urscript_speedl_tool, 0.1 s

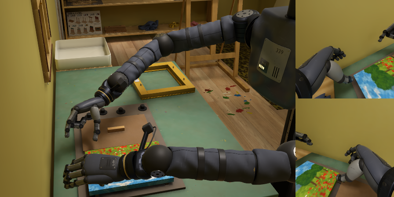R -207 603 855, -8 73 -67, -90 -34 -26, 50, tips 15 3 124, 15 91 126, 6 44 74, -10 40 66, -21 39 60. L -158 595 655, -46 83 32, 88 46 10, 73, tips 15 -3 124, 21 -90 125, 4 -91 125, -12 -91 122, -28 -93 108. Camera 688, 0 48 88, 100 0 0

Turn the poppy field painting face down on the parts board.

speedl(in_tool([-0.016, -0.009, 0.019, 0.00, 0.00, 0.00]), a=5) # right
rq_move(123) # right
set_thumb([0.000, 0.000, 0.000]) # right
set_index([0.000, 0.000, 0.000]) # right
set_middle([0.000, 0.000, 0.000]) # right
set_ring([0.000, 0.000, 0.000]) # right
set_little([0.000, 0.000, 0.000]) # right
speedl(in_tool([-0.010, 0.010, 0.024, 0.00, 0.00, 0.00]), a=5) # left
rq_move(61) # left
set_thumb([0.000, 0.000, 0.000]) # left
set_index([0.000, 0.000, 0.000]) # left
set_middle([0.000, 0.000, 0.000]) # left
set_ring([0.000, 0.000, 0.000]) # left
set_little([0.000, 0.000, 0.000]) # left
